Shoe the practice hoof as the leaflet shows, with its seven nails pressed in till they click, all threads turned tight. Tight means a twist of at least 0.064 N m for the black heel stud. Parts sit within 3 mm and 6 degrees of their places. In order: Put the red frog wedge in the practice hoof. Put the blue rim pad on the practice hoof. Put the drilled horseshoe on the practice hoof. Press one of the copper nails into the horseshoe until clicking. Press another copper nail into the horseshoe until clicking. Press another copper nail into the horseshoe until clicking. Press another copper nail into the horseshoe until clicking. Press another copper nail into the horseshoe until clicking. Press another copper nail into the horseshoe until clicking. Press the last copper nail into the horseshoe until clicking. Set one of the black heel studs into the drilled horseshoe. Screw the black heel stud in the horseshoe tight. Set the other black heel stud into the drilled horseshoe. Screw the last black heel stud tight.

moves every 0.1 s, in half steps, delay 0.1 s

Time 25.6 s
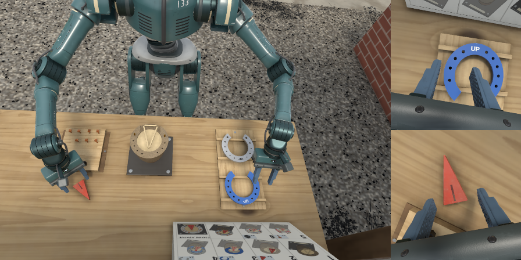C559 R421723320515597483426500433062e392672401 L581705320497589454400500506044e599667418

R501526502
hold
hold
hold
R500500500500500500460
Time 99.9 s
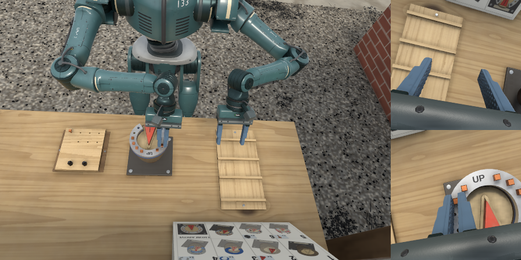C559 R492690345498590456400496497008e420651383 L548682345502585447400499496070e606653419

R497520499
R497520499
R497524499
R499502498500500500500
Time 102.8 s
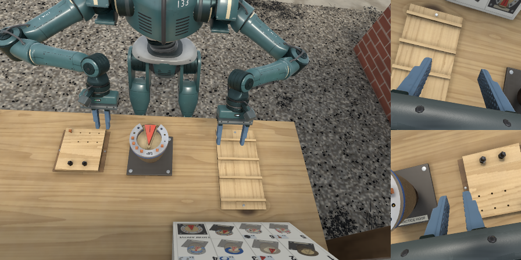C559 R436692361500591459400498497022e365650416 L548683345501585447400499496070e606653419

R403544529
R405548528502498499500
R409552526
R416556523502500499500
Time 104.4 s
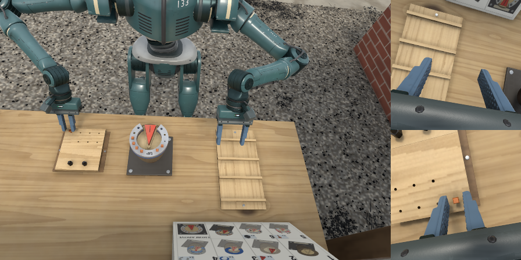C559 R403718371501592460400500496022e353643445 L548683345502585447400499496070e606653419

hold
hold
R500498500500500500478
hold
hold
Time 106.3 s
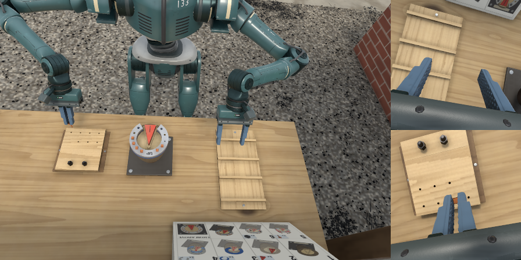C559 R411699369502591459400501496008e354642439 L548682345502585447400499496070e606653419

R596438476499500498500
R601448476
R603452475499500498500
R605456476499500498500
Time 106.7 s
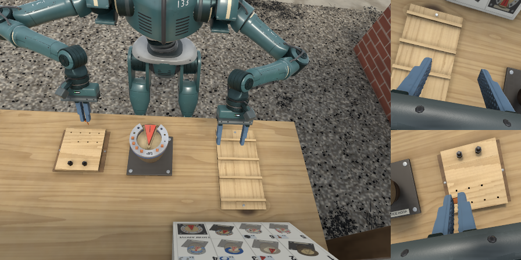C559 R431687365503591459400502496008e364647417 L548682345502585447400500496070e606653419

R607460476498500496500
R607464476e587498408
R609470475497500499500e592490415
R611474474497500499500
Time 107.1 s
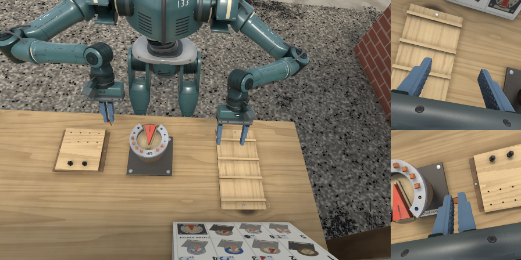C559 R453678360504591458400503497008e382647397 L548682345502585447400500496070e606653419

R612480476
R612486476498500496500
R611494474
R604510475497500497500
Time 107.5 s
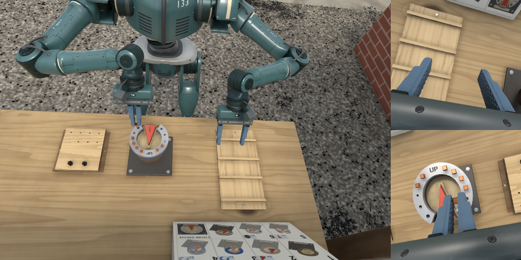C559 R477675355505590458400504497008e404645385 L548683345502585447400500496070e606653419

R591526478
R564536486
R535536491
R514524496499500498500
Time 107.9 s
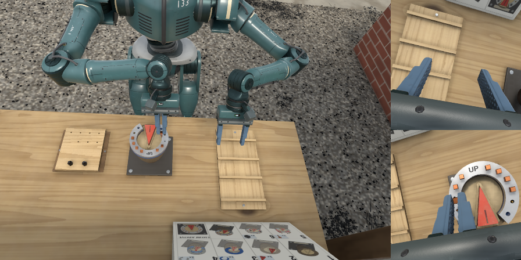C559 R493680351506590457400505497008e417647383 L549683345502585447400499496070e606653419

R502510499
hold
hold
hold
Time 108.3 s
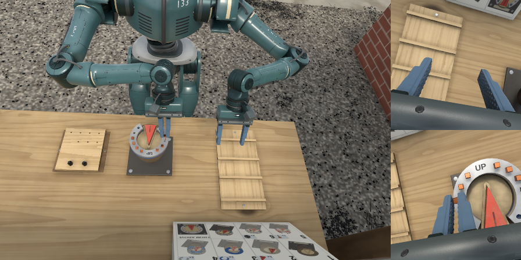C559 R494682351506590456400506497008e417648383 L548683345502585447400499496070e606653419

R500502500
R500506500
R500510500
R499512498
R497512499
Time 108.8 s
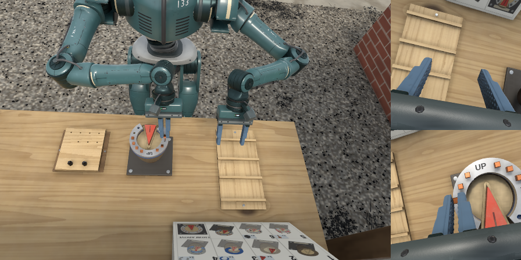C559 R494684351506590456400506497008e417649383 L549683345502585447400499496070e606653419

R498512501
R501512502
R503512501
R500512500
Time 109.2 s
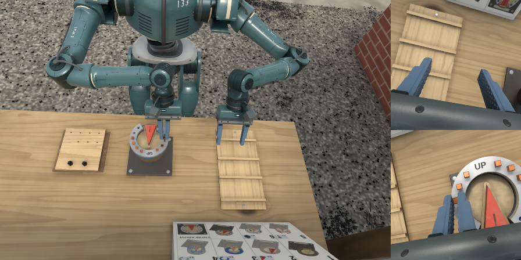C559 R494686351506590456400506497008e417650383 L548682345502585447400499496070e606653419

R500516500
R500518500
R500516500
R500518500
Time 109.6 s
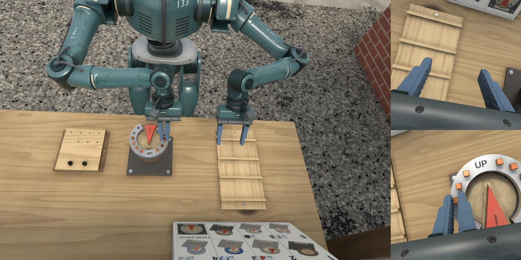C559 R494688351507590456400506497008e416651383 L548682345502585447400499496070e606653419

R500520500
R500524500
R499524498
R499522498
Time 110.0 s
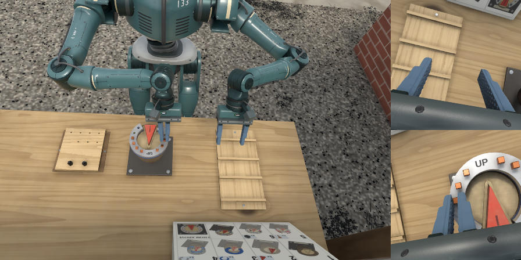C559 R494690351507589456400506497008e416652384 L548683345502585447400499496070e606653419

R499520498
R499526498
R499502498
R499500498503500501500
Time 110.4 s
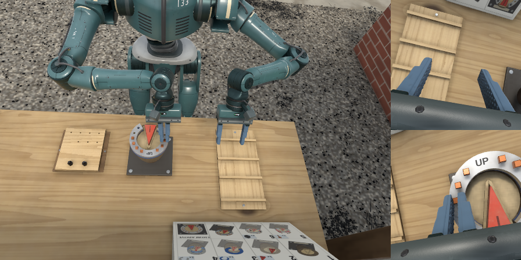C559 R494691351507589455400506497008e416653384 L548682346502585447400499496070e606653419

hold
hold
hold
hold
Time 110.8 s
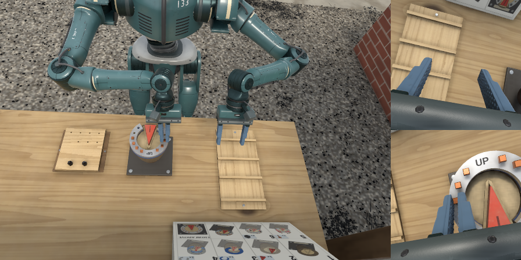C559 R494691351507590456400506497008e416652384 L549682345502585447400499496070e606653419

R499500498500500500510
R499500498500500500507
hold
hold
R500490500
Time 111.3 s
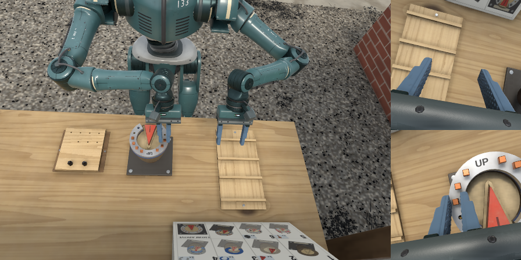C559 R494691351506590457400506497015e416652384 L548682345502585447400499496070e606653419

R498472501500498500500
R491462499502492504500
R475466498504480509500
R460478493504472515513
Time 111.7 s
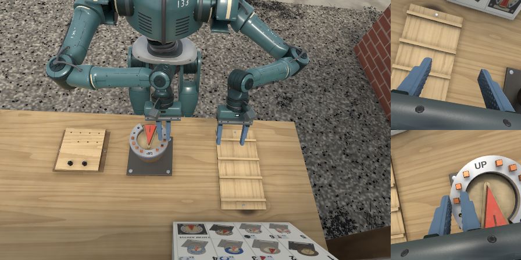C559 R493685351507590457400504493015e414649383 L549682345502585447400499496070e606653419

R450486491505468517500
R446492491507466517500
R444494491506464515500
R444498491506464515500
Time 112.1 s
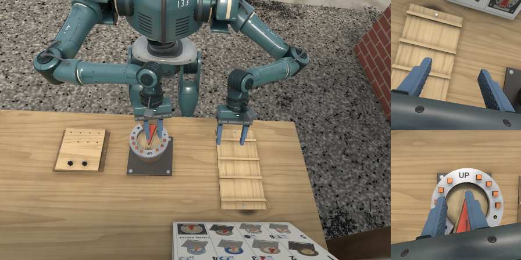C559 R482682349505592462405493470028e405645385 L549683345502585447400499496070e606653419

R444500491506466515500
R443502490508466514500
R443504490508464514500
R444504491507464512500
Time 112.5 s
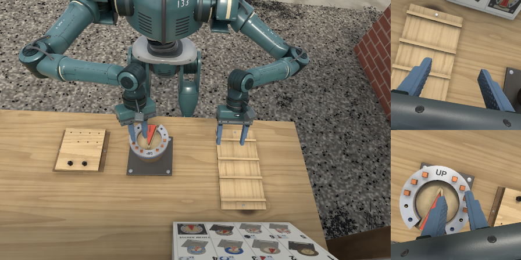C559 R471682347505595468417486446028e396643388 L549683345502585447400499496070e606653419

R444506491506464513500
R444508491506464513500
R444512491507464512500
R446512491507464510500
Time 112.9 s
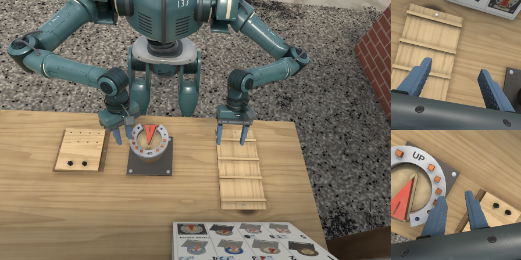C559 R459684345504596473435482426028e389642392 L549683345502585447400499496070e606653419

R447514492507462510500
R447516492507462510500
R447518492508462509500
R448520490508464509500
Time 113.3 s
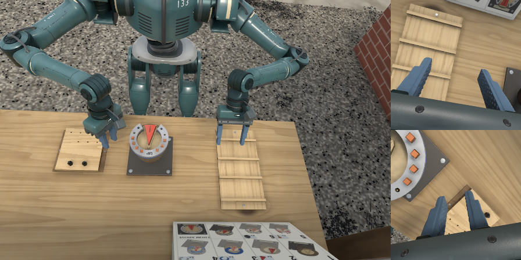C559 R448687343504598479459482411028e383642396 L549683345502585447400499496070e606653419

R449524492508464508500
R449526492506462508500
R451528493508462508500
R454532494508462508500
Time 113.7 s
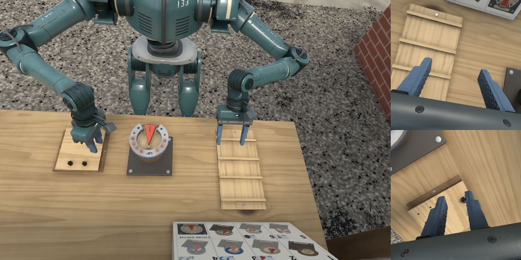C559 R437692341503599485485485402028e379643399 L548682345502585447400499496070e606653419

R458536494507462506500
R460538493507462506500
R463540494507462506500
R470544496509462505500
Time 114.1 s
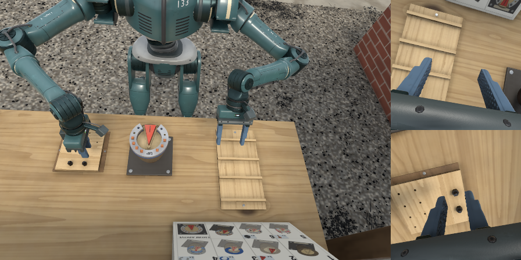C559 R429699340502600491513491401028e377645401 L548682345502585447400499496070e606653419

R475544498508462503500
R482544499508464503500
R485548500508464503500
R488546498505470502500
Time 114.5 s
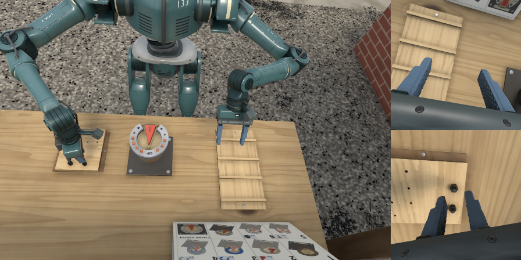C559 R424709339501600497538497408028e378648401 L548682345502585447400499496070e606653419

R491538499504478500500
R496522500503486501500
hold
R500502500
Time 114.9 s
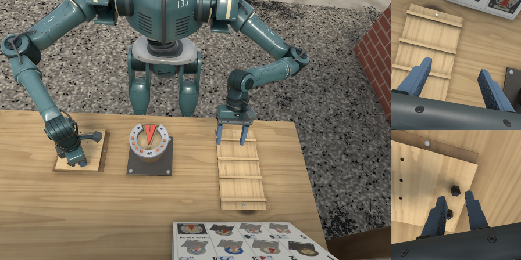C559 R422716339500600500552500414028e379650400 L548683345502585447400499496070e606653419

hold
hold
R500514500500498500500
R500530500
R500536500500498500500
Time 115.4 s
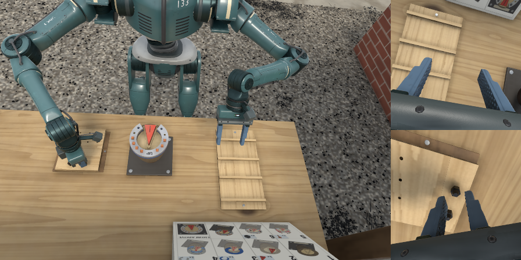C559 R422717339500600500552500415028e380651400 L549682345502585447400499496070e606653419

R500530500
R500516500
R500506500
hold
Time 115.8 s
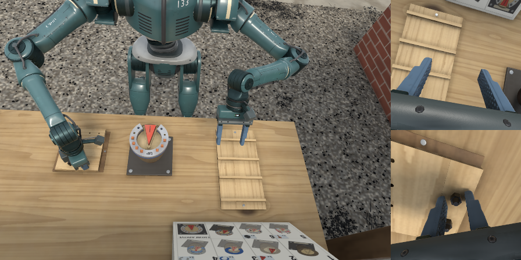C559 R422723339500600500553500415028e380653400 L548683345502585447400499496070e606653419

R500500500500500500472
hold
hold
hold
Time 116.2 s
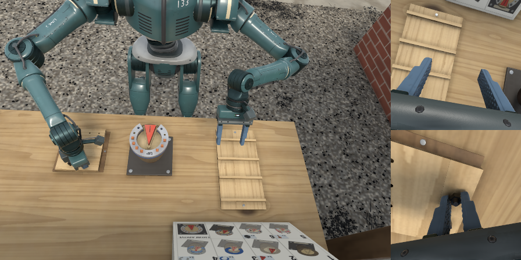C559 R422723339500600500553500415014e380653400 L548683345502585447400499496070e606653419

hold
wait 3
R503474501
R507446501
R518416505
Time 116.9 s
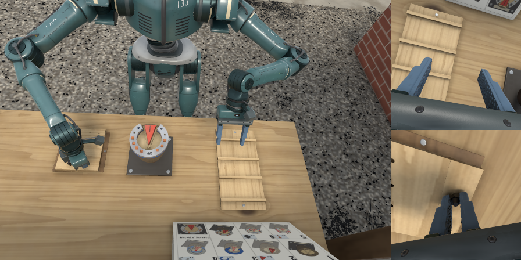C559 R423719339500600500553500415013e380651400 L548683345502585447400499496070e606653419

R528404510
R547400517
R564408522
R581420526e523464477
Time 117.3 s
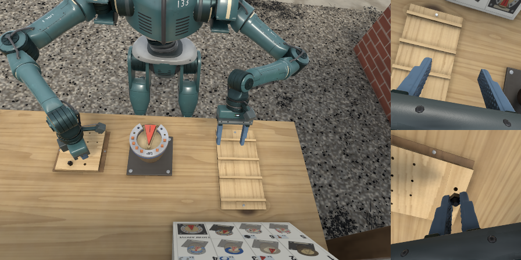C559 R430700342500600500553500415013e380644398 L548683345502585447400499496070e606653419

R590432531
R597446534
R605458536
R607470537
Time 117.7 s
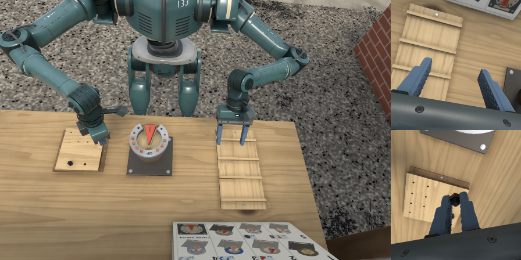C559 R448687349500600500553500415013e389638392 L548683345502585447400499496070e606653419

R610478538
R610488538
R610496538
R605506536
